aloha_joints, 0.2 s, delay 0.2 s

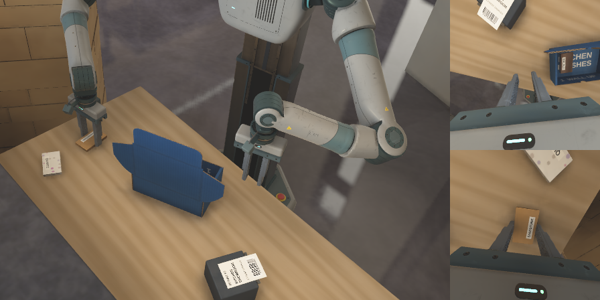R joints 45 55 -75 100 60 -72 53, 509 -360 15, 0 0 -100, -10 -100 0, 55. L joints 47 43 -52 120 66 -109 71, 505 239 210, 0 0 -100, 14 -99 0, 34. Torso joints 866. Base. Camera 1376 526 1262, -63 -28 -72, -50 86 10
[0.826, 0.749, -0.904, 2.098, 1.150, -1.906, 1.236, 0.26, 0.780, 0.955, -1.315, 1.748, 1.049, -1.259, 0.916, 0.43, 0.866, 0.000, 0.000, 0.000]

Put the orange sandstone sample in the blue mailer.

[0.825, 0.749, -0.904, 2.099, 1.149, -1.905, 1.236, 0.26, 0.836, 0.991, -1.318, 1.823, 1.090, -1.311, 0.942, 0.35, 0.867, 0.000, 0.000, 0.000]
